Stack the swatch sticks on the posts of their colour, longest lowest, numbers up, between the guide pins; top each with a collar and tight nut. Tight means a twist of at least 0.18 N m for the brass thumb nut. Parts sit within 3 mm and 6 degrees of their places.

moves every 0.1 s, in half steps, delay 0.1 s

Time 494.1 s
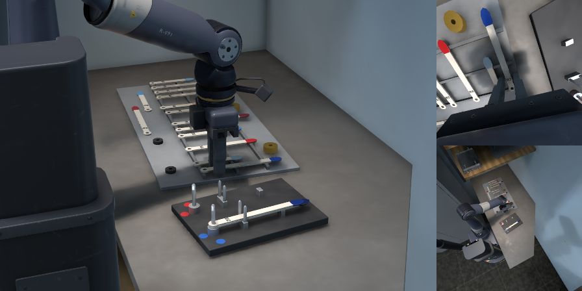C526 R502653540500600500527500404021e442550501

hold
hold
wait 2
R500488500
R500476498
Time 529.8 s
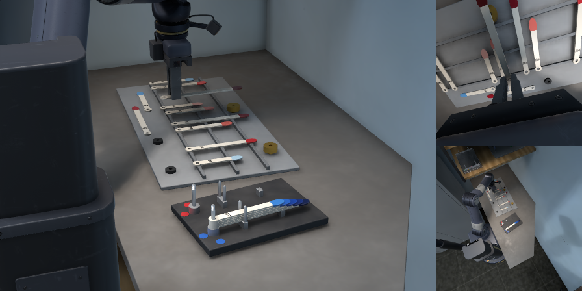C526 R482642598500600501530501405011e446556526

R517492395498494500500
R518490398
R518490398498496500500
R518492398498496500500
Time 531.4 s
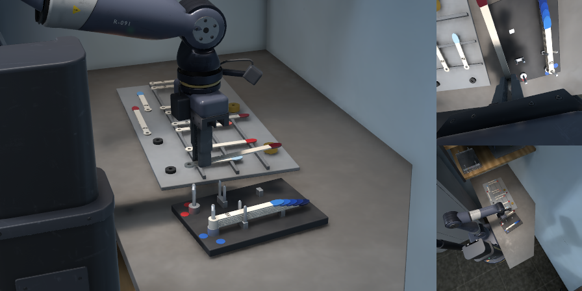C526 R495637512500600501541501409011e419550491

R508506473
R505508487
hold
R500502500
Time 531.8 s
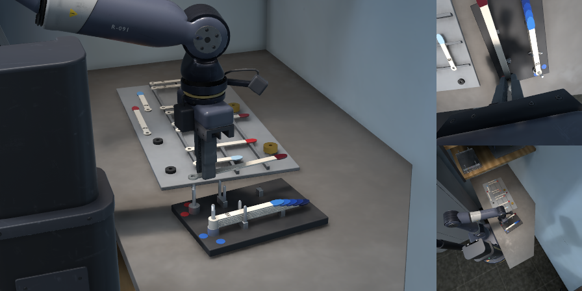C526 R497638505500600500542500409011e419550492

hold
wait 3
R502500502
hold
hold
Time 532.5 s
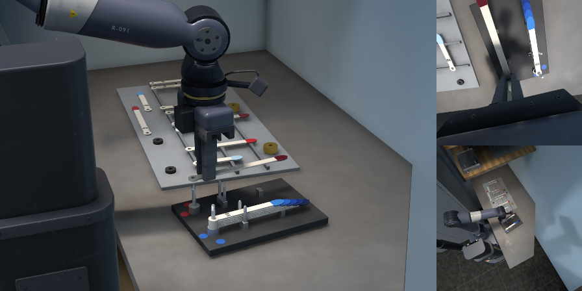C526 R497638505500600500542500409011e419550492

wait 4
R500504502
R500508502500498500500
R500510500
R500512500
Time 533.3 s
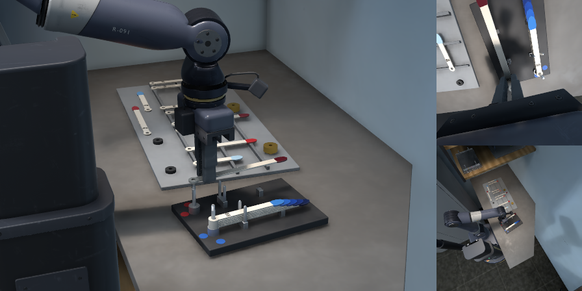C526 R497639505500600500542500409011e420549492

R502512500
R502510500
R500510500
R500510502
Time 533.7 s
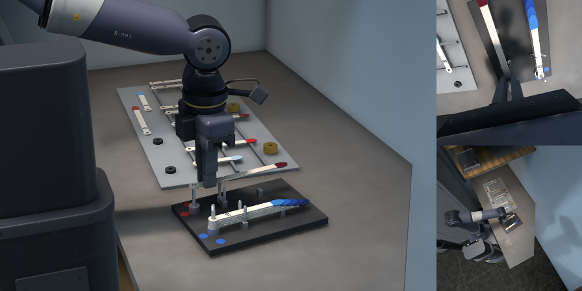C526 R497642505500600500542500409011e421549492

R500512502
R500512500
R500510500
R500510500
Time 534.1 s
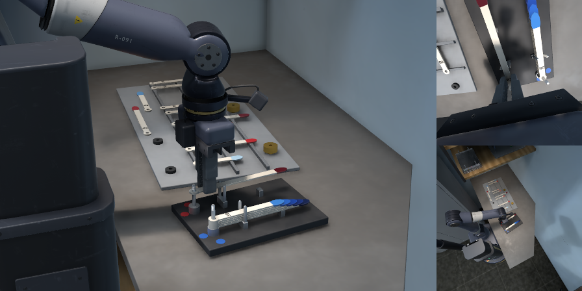C526 R497644505500600500542500409011e422549493

R500512500
R500512500
R500510502
R500510502
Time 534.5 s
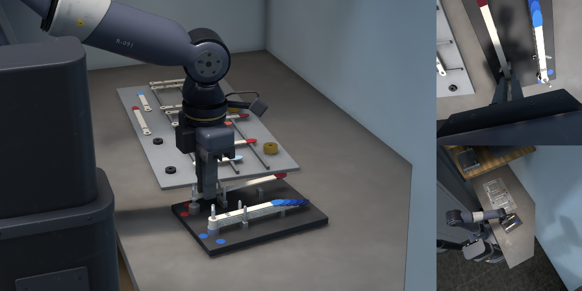C526 R497647505500600500542500409011e423549493

R500512500
R500512500
R500510500
R500508500
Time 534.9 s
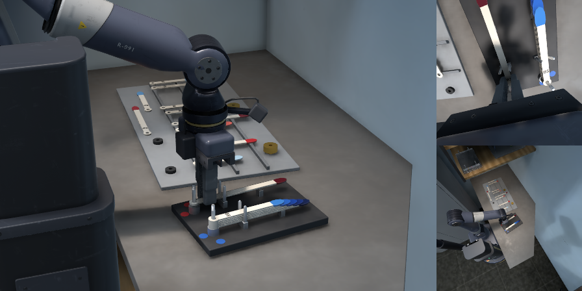C526 R497649505500600500542500409011e425549493

hold
R500502502
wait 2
R500502500500500500510
hold
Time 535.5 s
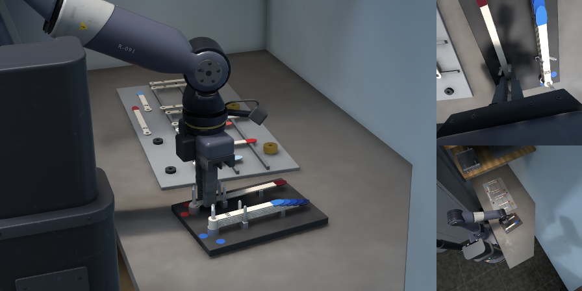C526 R497650505500600500542500409011e425549493

hold
hold
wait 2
R500486502
R500472502
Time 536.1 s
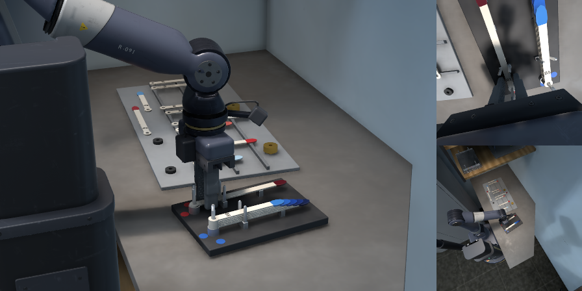C526 R497650505500600500542500409021e425549493

R500456500
R502446502
R499450516
R497462534500502500500
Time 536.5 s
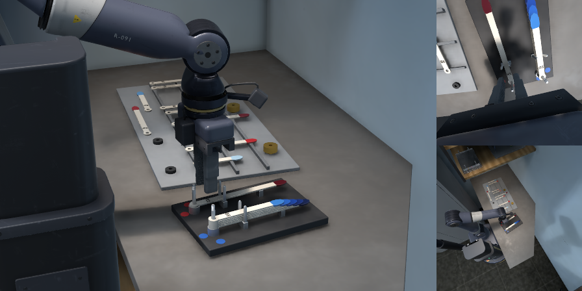C526 R497642506500600500542500409021e421549492

R493476562500504500500
R490490584500504500500
R489502598500504502500
R487508606500506502500
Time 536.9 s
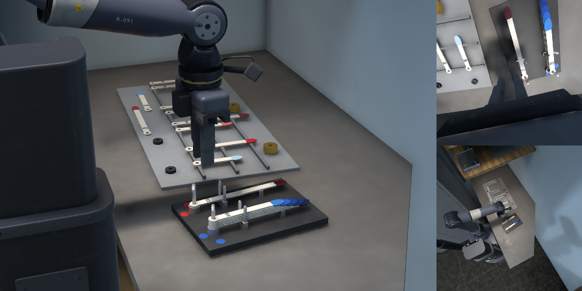C526 R496636518501600500540500408021e421549490

R487514608502508500500
R487518608502508498500
R487518606502506500500
R487518608502506500500
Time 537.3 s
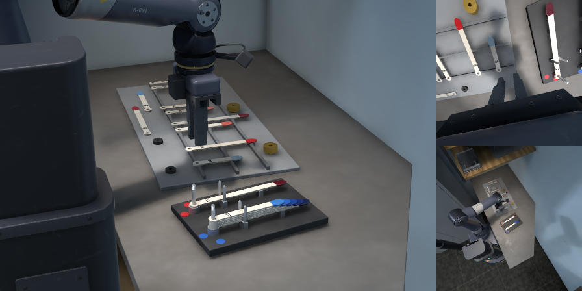C526 R493638540500600499535499406021e430549494

R487516608502508500500
R488514610502508500500
R489512606502506500500
R488512602502506500500
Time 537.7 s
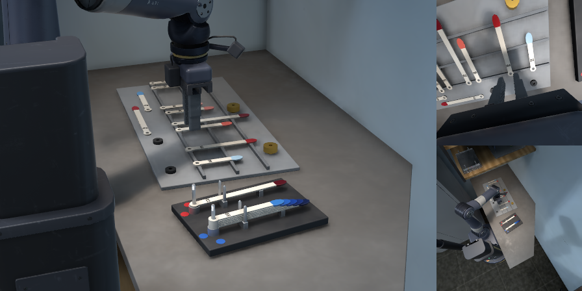C526 R491641564500600499530499405021e440550505

R488510592
R491510580502504500500
R492510564
R494510548
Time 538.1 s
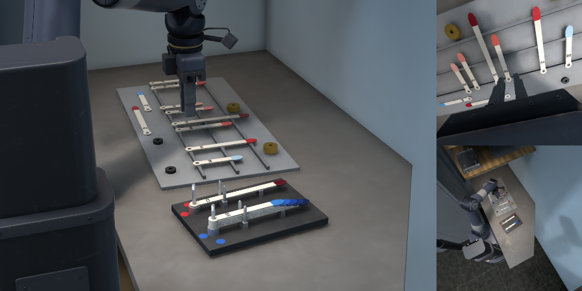C526 R488644584500600499527499404021e446553519

R497510530
R499508514
R499506506
hold
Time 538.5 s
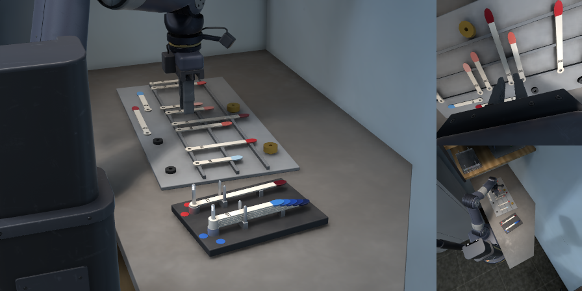C526 R488646591500600500527500404021e448555524

R500500500
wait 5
R498498498
hold
hold
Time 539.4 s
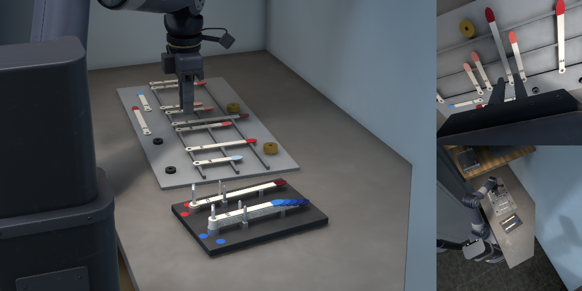C526 R488646591500600500527500404021e448556524

R500500500
R500502500
R498510498
R497520497
R497526497
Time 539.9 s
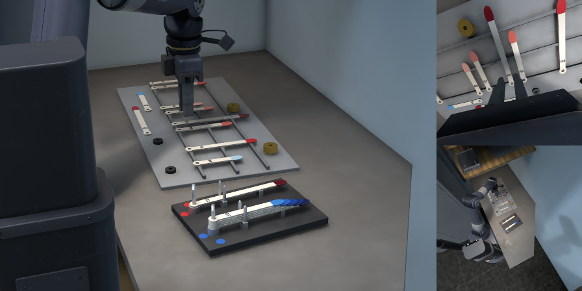C526 R487648591500600500527500404021e448556524

R497526497
R498518500
R498510500
R500504500
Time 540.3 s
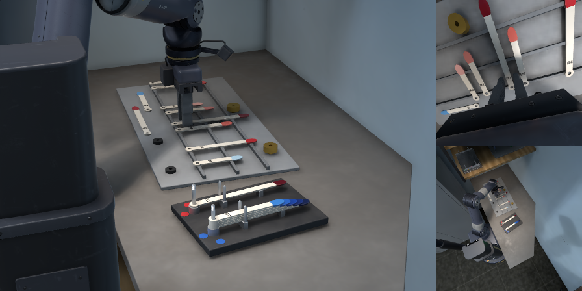C526 R487652591500600500527500404021e449556526

hold
hold
R500500498500500500479
hold
hold
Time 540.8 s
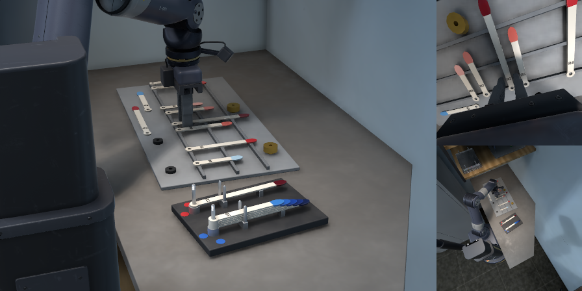C526 R487653591500600500527500404017e449556526

hold
hold
hold
R498488498
R499474494
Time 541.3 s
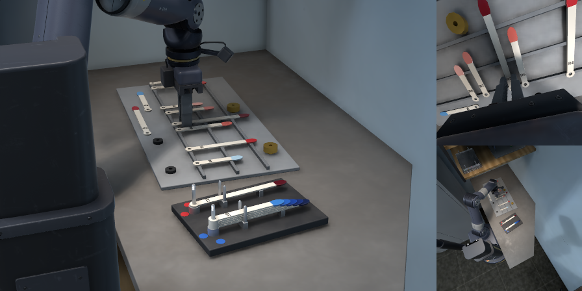C526 R487653591500600500527500404011e449556526

R502462480
R507456461
R508462434500498500500
R512476410500494500500
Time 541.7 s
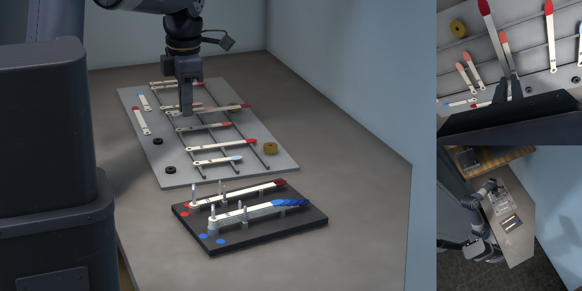C526 R488645585500600500527500404011e447554520

R514484399500494500500
R513488394498494500500
R513490394498494500500
R515488393498492500500
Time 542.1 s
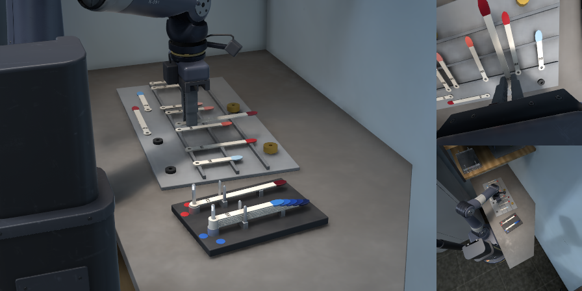C526 R490641563500600501531501405011e440550506

R515486393498492500500
R513484394498492500500
R515482395498494500500
R515482395498494500500
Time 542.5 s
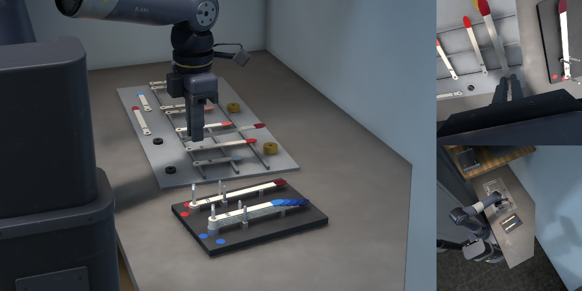C526 R493638540500600501537501407011e431549494

R515486397498494500500
R514492399498494500500
R512498408498494500500
R511502423
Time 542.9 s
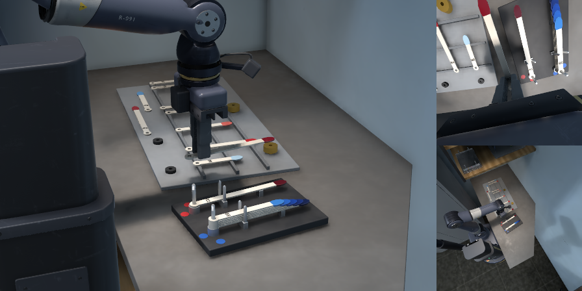C526 R495636518500600501541501409011e421549490

R509508439
R508512453
R506514475
R502514492498498500500
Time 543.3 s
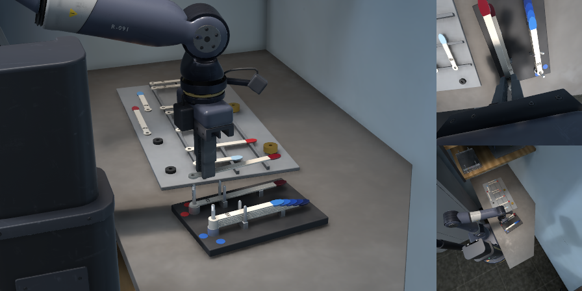C526 R497638506500600501542501409011e419550492

R500510500
hold
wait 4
R502500502
hold
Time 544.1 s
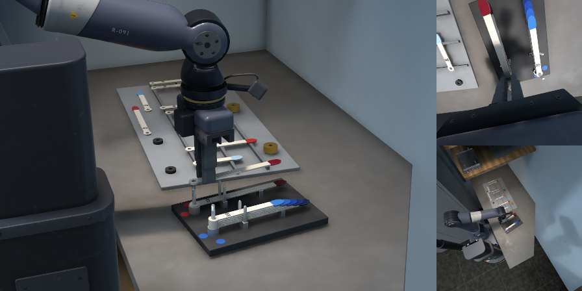C526 R497639505500600500542500409011e420549492

hold
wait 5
R500502500
R500506500
R500510500
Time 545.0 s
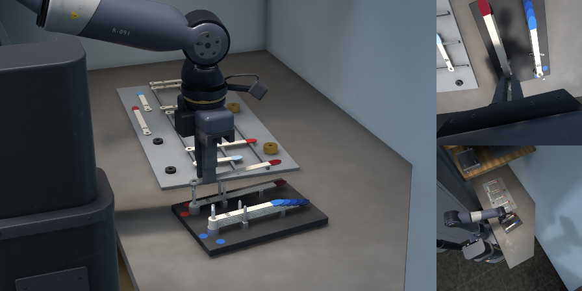C526 R497640505500600500542500409011e420549492

R500512500
R500514500
R500512500
R500510500
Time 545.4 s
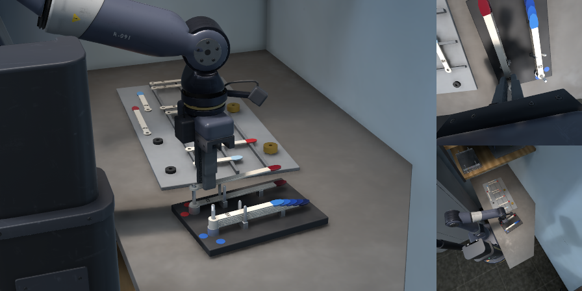C526 R497643505500600500542500409011e421549492

R500510500
R502510500
R502512502
R500512500
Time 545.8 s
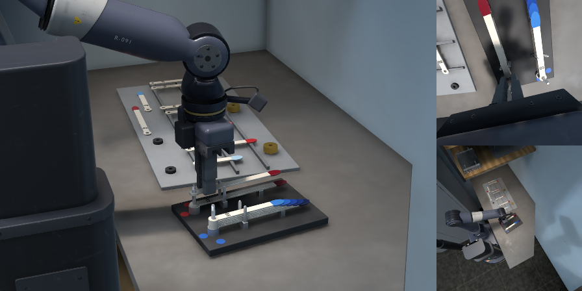C526 R497645505500600500542500409011e422549493

R500512500
R500512500
R502510502
R502510502
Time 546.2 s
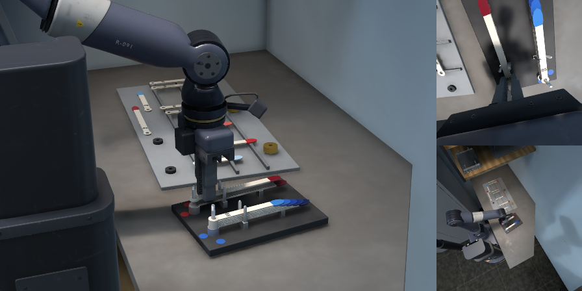C526 R497648505500600500542500409011e423549493

R500510500
R500508500
hold
hold
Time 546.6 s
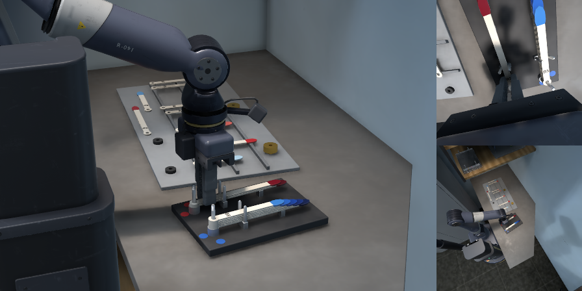C526 R497649505500600500542500409011e424549493

R500500500500500500510
hold
hold
hold
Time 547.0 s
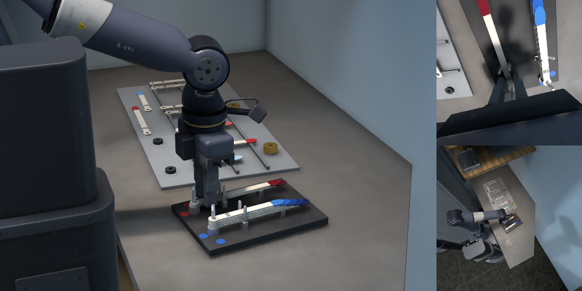C526 R497649505500600500542500409021e425549493

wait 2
R502488502
R502472502
R500456500
R500446502
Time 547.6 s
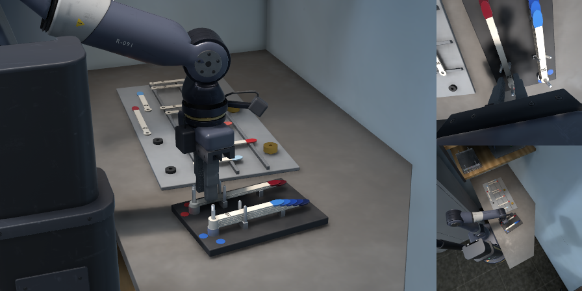C526 R497645505500600500542500409021e423549493

R492454519500494500500
R486466538500486500500
R479480559500476502500
R473490574500468502500
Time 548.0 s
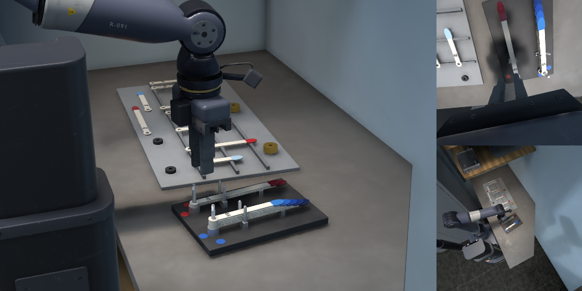C526 R495636511500600500549500413021e418550491

R471500577500466500500
R471504574502464500500
R474508570502464500500
R477510567502464500500
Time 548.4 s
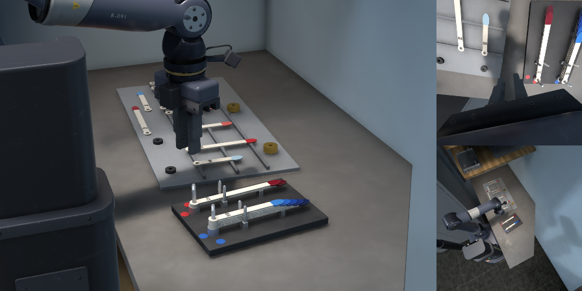C526 R489636527500600500570500428021e420550488

R476512564500462500500
R476512562500464500500
R478510561502464500500
R478510561502464500500
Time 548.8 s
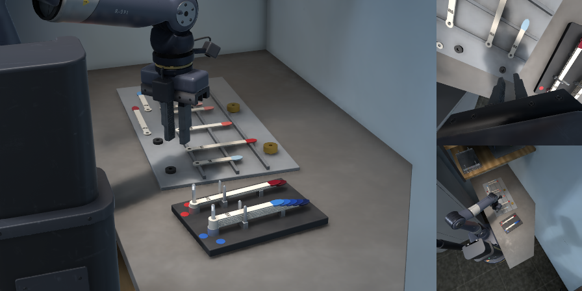C526 R484639541500600499587499450021e425549489

R476510560502464500500
R476510560500464502500
R476508562500464502500
R478508563502464500500
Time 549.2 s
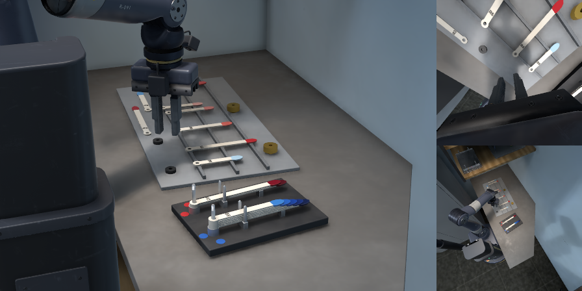C526 R479641554500600499597500476021e430549493

R476506564502464500500
R475506568502464500500
R471508574500464500500
R471508576500464500500
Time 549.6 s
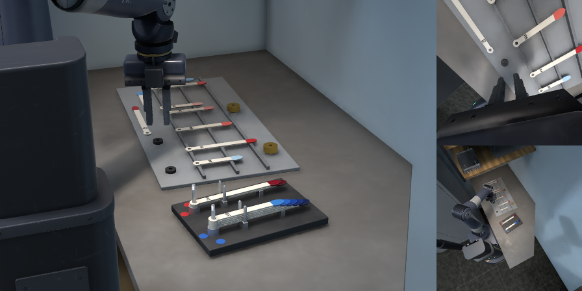C526 R474642569500600500600500503021e435549501

R471510576502468500500
R472512570502474500500
R477514556502484500500
R485516542502492500500
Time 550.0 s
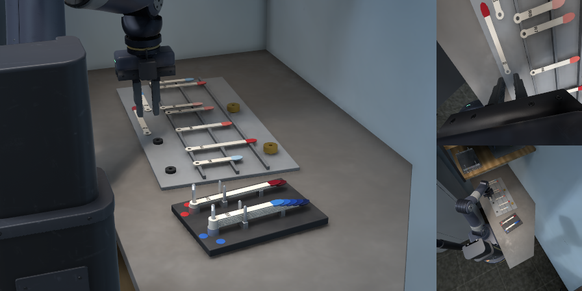C526 R468645585500600500597500525021e438551512

R493516523
R498514508
R500508500
hold
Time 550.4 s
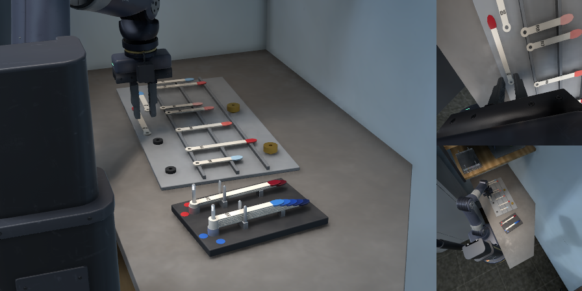C526 R467648589500600500596500527021e440552518

hold
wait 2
R498510500
R498520500
R498522500
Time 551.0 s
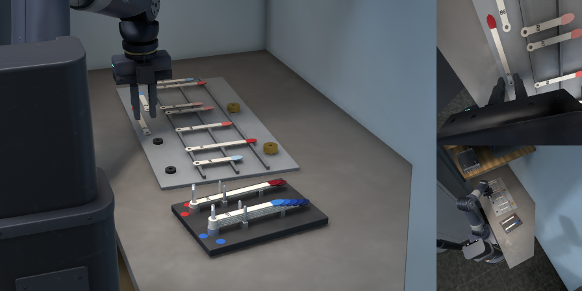C526 R466649589500600501596500527021e440552518

R500516500
R500508500
hold
hold
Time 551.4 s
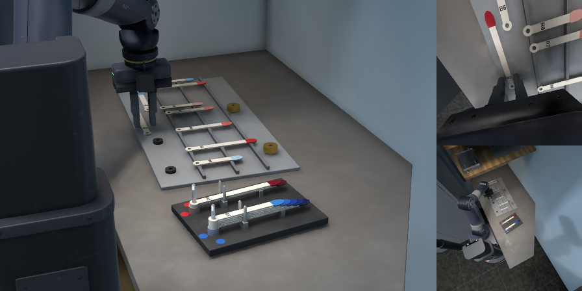C526 R466653589500600500596500527021e440553520

hold
R500502500
R500506500
R500508500
R500510498
R500512498
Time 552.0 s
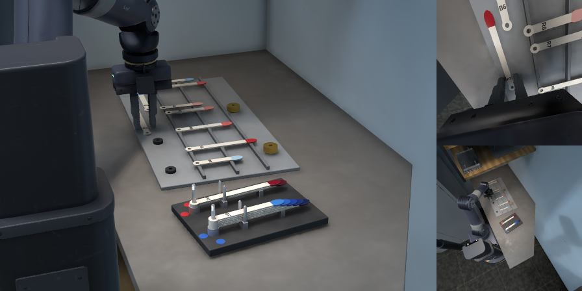C526 R466654589500600501596500527021e440553520

R500512500
R500500500
hold
hold
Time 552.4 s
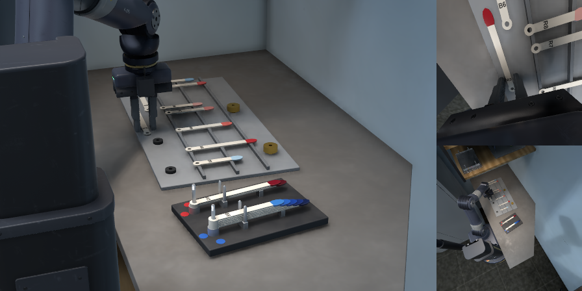C526 R466655589500600500596500527021e441553521

hold
hold
hold
R500498500
R500498500500500500479
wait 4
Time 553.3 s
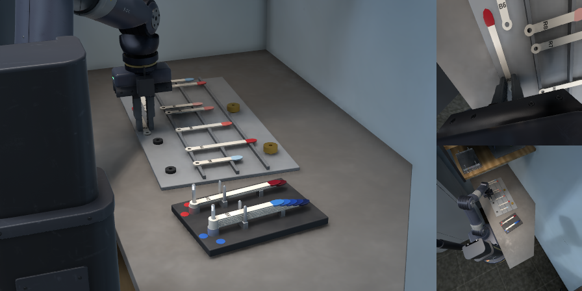C526 R466655589500600500596500527011e441553521

hold
R500486498
R501472496
R505458485500504500500
R513452468500510500500
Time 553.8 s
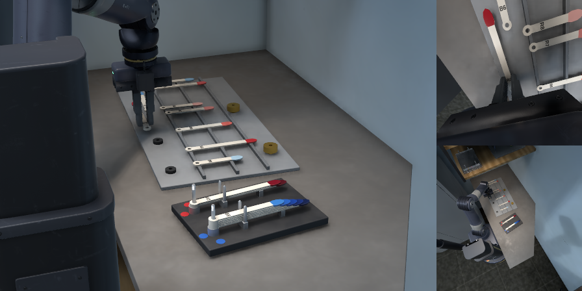C526 R466651588500600500596500526011e440553519

R523458444500520500500
R529472426498530502500
R530484421498534502500
R529490424500536500500
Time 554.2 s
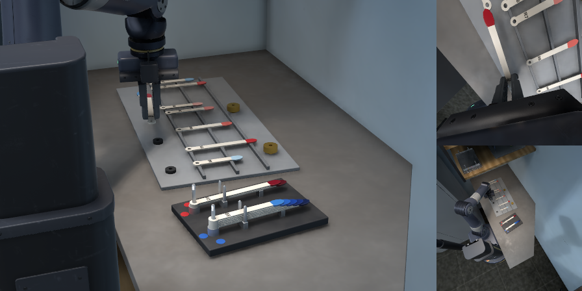C526 R471643576499600500600501509011e438550508

R528492430500536498500
R527494434498536500500
R526494436498538500500
R524492436498538500500
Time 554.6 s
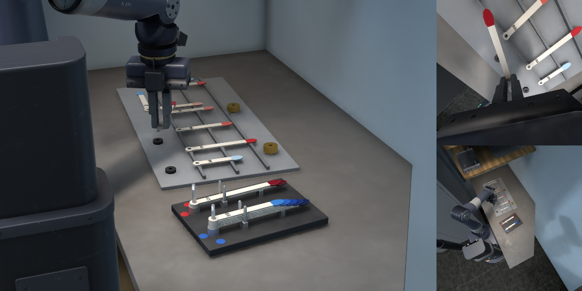C526 R477642560500600500598501482011e434549498

R524492440498536500500
R524492440500536500500
R524490440500536500500
R524490440498536500500
